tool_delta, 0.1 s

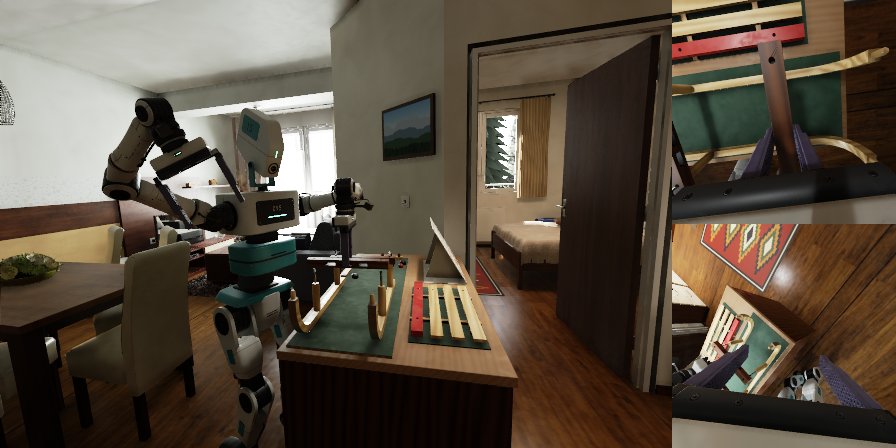R -303 58 758, 40 91 10, -89 42 -19, 128. L 26 280 1046, -1 100 1, -26 1 -97, 34. Base. Camera 504, -1 14 99, 100 5 0

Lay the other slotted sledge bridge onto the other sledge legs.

L498500510500500501490 B500500500
